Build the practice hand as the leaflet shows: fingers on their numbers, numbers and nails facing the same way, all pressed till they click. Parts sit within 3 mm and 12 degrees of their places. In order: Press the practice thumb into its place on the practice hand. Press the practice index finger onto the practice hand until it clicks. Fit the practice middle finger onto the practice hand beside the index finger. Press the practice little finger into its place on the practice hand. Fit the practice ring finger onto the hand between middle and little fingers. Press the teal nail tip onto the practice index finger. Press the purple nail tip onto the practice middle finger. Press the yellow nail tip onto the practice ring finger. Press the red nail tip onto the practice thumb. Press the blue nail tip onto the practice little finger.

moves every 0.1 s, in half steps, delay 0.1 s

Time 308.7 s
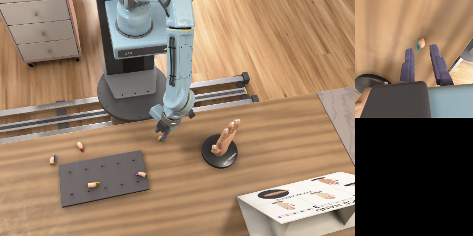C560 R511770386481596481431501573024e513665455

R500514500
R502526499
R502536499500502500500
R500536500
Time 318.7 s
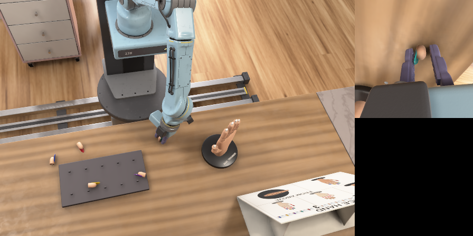C560 R511781386481596481432501573024e515671451

hold
hold
hold
hold
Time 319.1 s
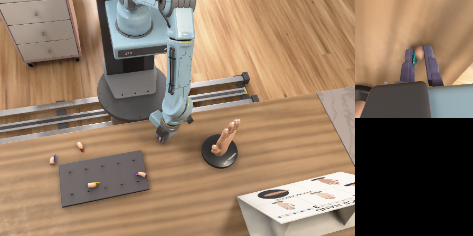C560 R511781386481596481432501573015e515671451

hold
R500496500
R500492500
R507478500
R516460496
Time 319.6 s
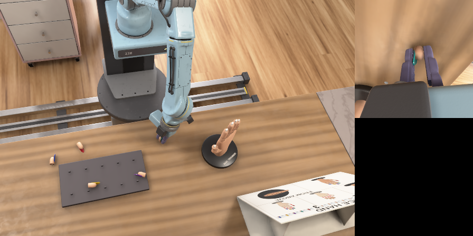C560 R511780386481596481432501573015e515670451

R531440492
R545426487501498502500
R557414484500496503500
R562408483
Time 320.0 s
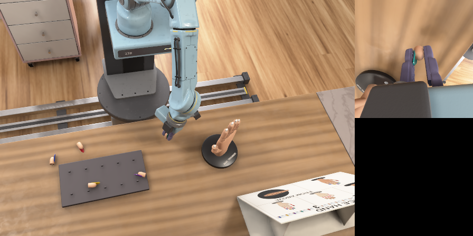C560 R518768384481596481431501572015e516666456

R567404484500498500500
R566406482500498500500
R568406481500496500500
R569408483
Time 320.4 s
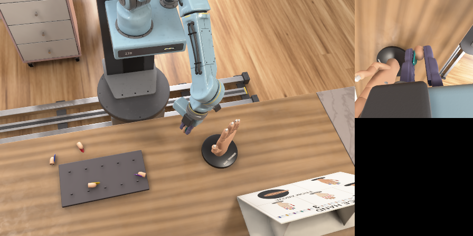C560 R532747380481596480430501571015e520662461

R570414481500498500500
R574422479
R571436479500498500500
R560454481
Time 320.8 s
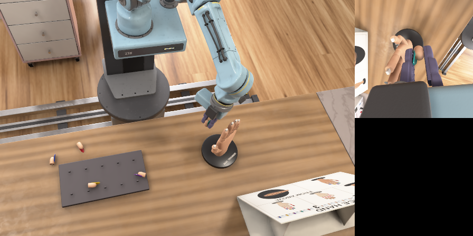C560 R548727376481596480428500570015e524666461

R544478486498498501500
R530494491
R514504495
hold
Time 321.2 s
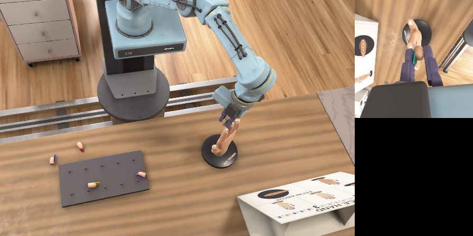C560 R558721374481596480428500569015e529675456

hold
hold
R486504505
R470508509
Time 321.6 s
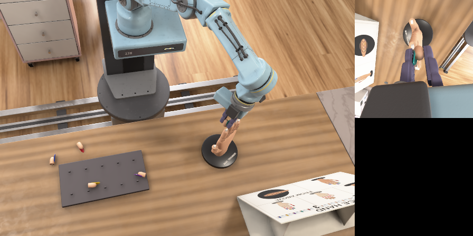C560 R558721373481596480427500569015e530676456

R444518515
R427534518500502500500
R416554523502504499500
R410572525
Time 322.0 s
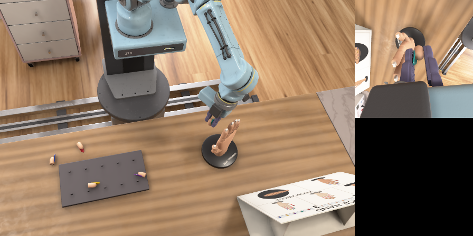C560 R545727377481596480428501570015e524666461

R413584523501502502500
R419592524501504502500
R426596521
R431598517501502502500e480510475
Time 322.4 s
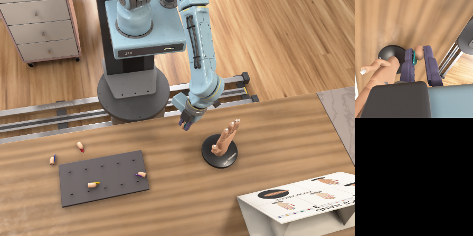C560 R526746382481596481430500571015e518660463

R438604517501504502500e484522467
R449604515e494532465
R462596512e501536467
R473576507500502500500e503534470
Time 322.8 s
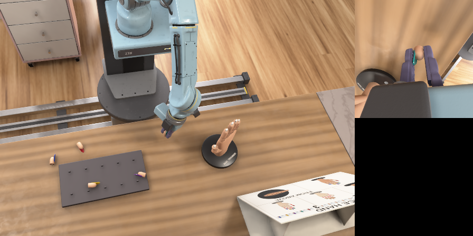C560 R514769386479596482431499573015e515664456

R485550503e503526480
R494526502e503514490
R498510501e502506496
R500502500e502502499
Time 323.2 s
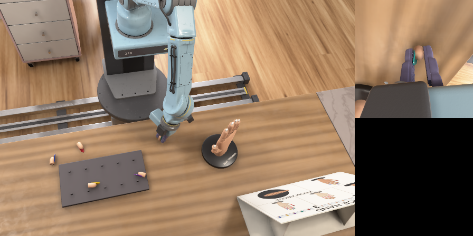C560 R511779386479596482432499573015e515670452

hold
R500500500
hold
R500502500503500500500
R500506500506500501500
R500508500
